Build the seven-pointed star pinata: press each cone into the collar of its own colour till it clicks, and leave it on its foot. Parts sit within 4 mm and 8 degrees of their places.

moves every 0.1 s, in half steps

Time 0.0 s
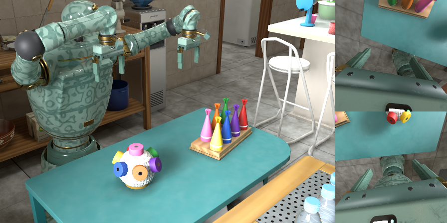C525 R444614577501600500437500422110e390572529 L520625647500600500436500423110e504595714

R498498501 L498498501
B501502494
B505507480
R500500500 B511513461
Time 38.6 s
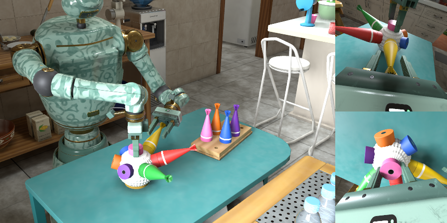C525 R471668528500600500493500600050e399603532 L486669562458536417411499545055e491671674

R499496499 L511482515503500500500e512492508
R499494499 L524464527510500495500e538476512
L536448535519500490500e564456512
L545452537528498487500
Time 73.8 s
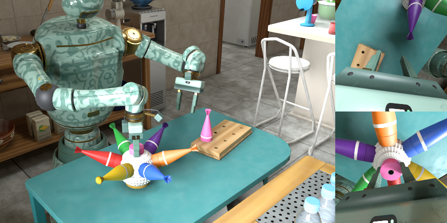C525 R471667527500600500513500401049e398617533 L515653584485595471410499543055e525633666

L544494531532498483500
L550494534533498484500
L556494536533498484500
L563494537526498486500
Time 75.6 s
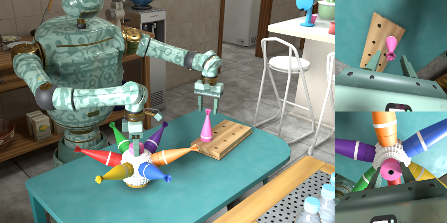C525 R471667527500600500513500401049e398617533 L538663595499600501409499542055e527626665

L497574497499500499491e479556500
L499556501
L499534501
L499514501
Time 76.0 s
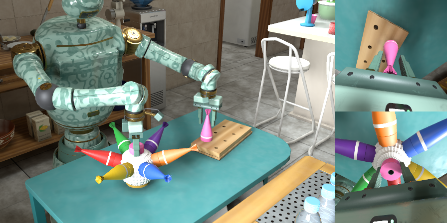C525 R471667527500600500513500401049e398616533 L538675595500600500409500542046e524635665

hold
hold
R499496501500500500526 L499496501500500500483
L499498501
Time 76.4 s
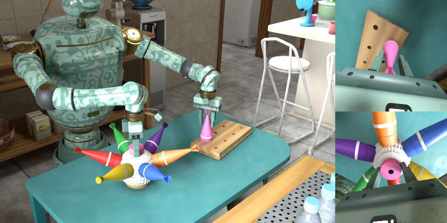C525 R471667527500600500513500401053e398616533 L538676595500600500409500542041e524635665

hold
R499500501
R499500501 L500498500
R499490501 L500486500
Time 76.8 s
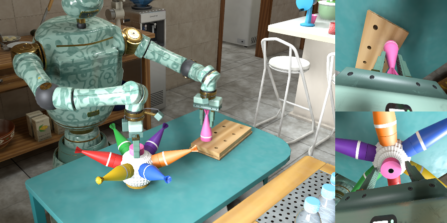C525 R471666527500600500513500401075e398616533 L538676595500600500409499542031e524635665

R497476500 L497470500
R493460499 L493444496
R484454499 L485426490
R460460499500496500500 L467420474
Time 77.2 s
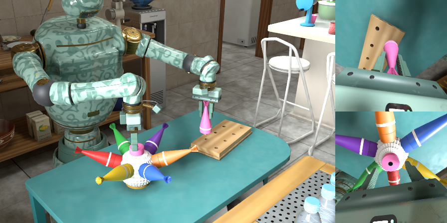C525 R469658527500600500513500401075e397612531 L536663593500600500409500542031e526629663

R435470498500492500500 L448424459
R416478498500482500500 L433432449
R408482498501474501500 L426442442499500501500
R405488498501468501500 L423454439
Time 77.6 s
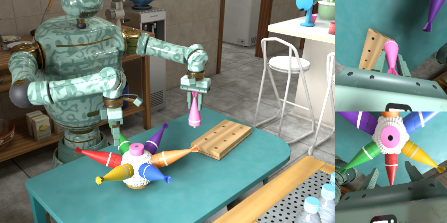C525 R451654526501600500527500404075e381610524 L522650582500600500409500542031e527618653

R405490498501464501500 L423462437500500503500
R406492497501464501500 L420466434500500503500
R408492498500464500500 L420468434
R408494498500464500500 L418472435499500501500
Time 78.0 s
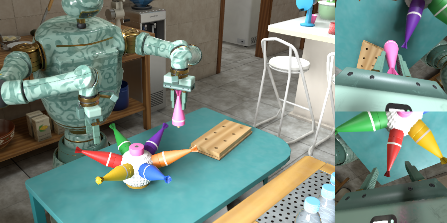C525 R432652526501600500551499414075e362609520 L505643568499600501409499542031e523610637

R408496498501466501500 L418474435
R411498498500472503500 L417478434499500501500
R419498498500478503500 L417480434e448486427
R439498499501486501500 L417482434497500503500
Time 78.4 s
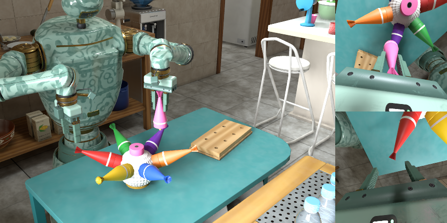C525 R414652525500600500566499425075e343607521 L487639554498600501409498542031e513605621

R462498501 L418484433
R483498501 L418486433
L420486434
R499500501 L423488437
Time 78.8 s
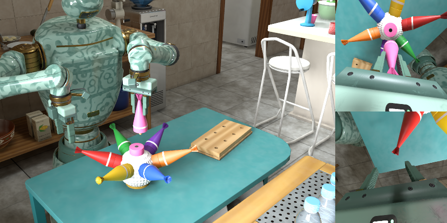C525 R411652525500600500567500426075e338607522 L470636540497600501409497542031e498601607

L432490444
L450492460
L469496475
L487498488
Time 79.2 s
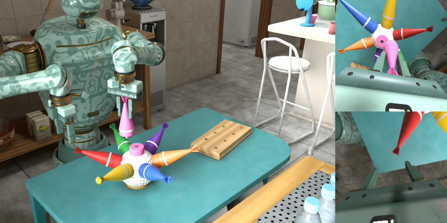C525 R411652525500600500567500426075e338607522 L460635532497600500409497542031e484598599

hold
hold
hold
hold
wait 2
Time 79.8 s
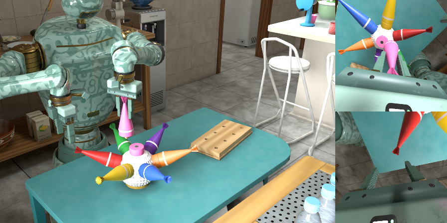C525 R411652525500600500567500426075e338607522 L460635532497600500409497542031e483598599

L507500498
L515500495
L529504488501500501500
L539508486
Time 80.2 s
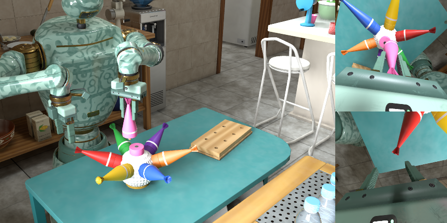C525 R411652525500600500567500426075e338607522 L464636530496600501409496542031e482598599

L535512488
L524512492
L511514497501500499500
L503514500
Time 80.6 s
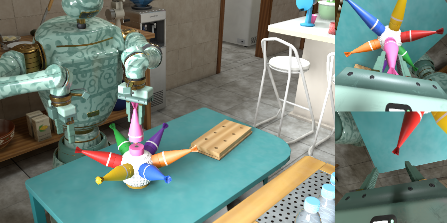C525 R411652525500600500567500426075e338607522 L469639528496600501409496542032e481599598

L500516500
L500518500
L499520501
L499520501
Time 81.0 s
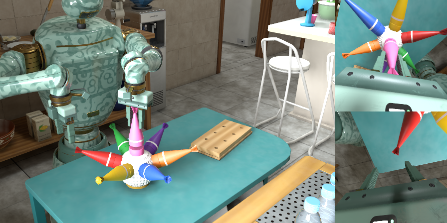C525 R411652525500600500567500426075e338607522 L469643528497600501409496542032e481601598

L499518501
L499514501
hold
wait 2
L499512501
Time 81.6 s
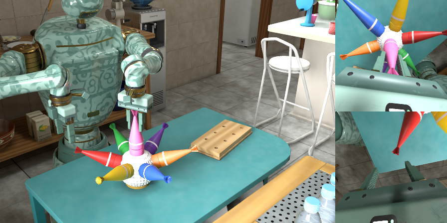C525 R411652525500600500567500426075e338607522 L469645528497600501409497542032e482603598

L499522501
L499522501
L499520501
L500506503
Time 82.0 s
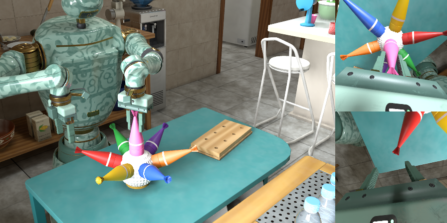C525 R411652525500600500567500426075e338607522 L469646528497600500409497542032e482604598

L500494503
L499492501
hold
L497492503
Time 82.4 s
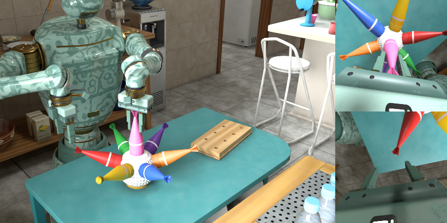C525 R411652525500600500567500426075e338607522 L469646528496600501409496542032e481603598

hold
hold
L500492503500500500533
hold
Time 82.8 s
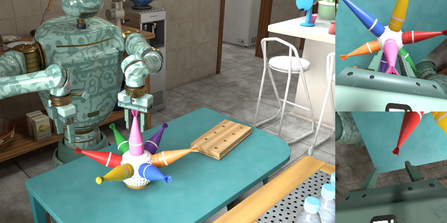C525 R411652525500600500567500426075e338607522 L469645528497600501409496542061e481603598

hold
hold
hold
L500496506
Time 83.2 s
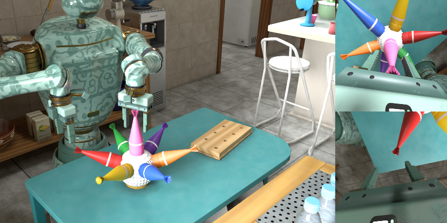C525 R411652525500600500567500426075e338607522 L469645528496600501409496542065e481603598

L504490514
L515486532
L524482554e572514537
L534482573
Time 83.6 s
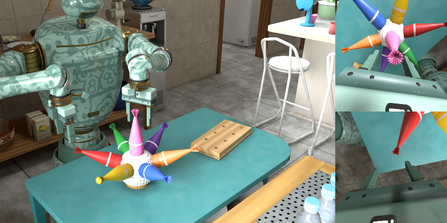C525 R411652525500600500567500426075e338607522 L472641536497600501409497542065e491604603

L538484584
L539486591
L539488594501500501500
L538490590
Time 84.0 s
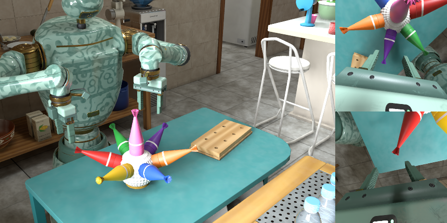C525 R411652525500600500567500426075e338607522 L481639555497600500409497542065e509604617

L533492580
L526494561
L518494543
L510496522
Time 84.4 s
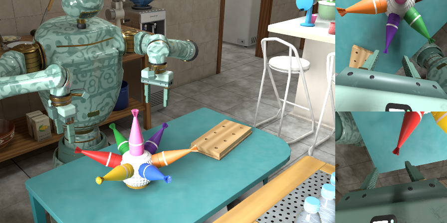C525 R411652525500600500567500426075e338607522 L486637566497600500409497542065e519603629

L503498508
L500500503
Le499508499
hold
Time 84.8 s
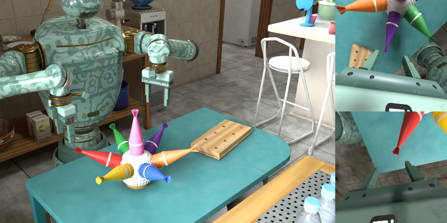C525 R411652525500600500567500426075e338607522 L487638567496600501409496542065e519603629

hold
hold
hold
hold
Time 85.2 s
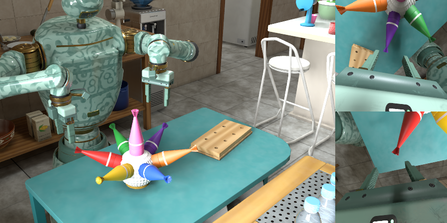C525 R411652525500600500567500426075e338607522 L487638567496600501409496542065e519603629

hold
hold
hold
hold
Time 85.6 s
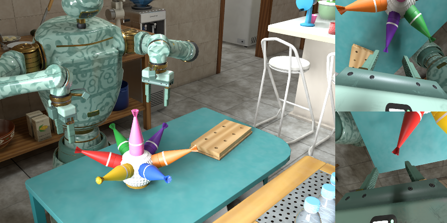C525 R411652525500600500567500426075e338607522 L486638567496600501409496542065e519603629

done
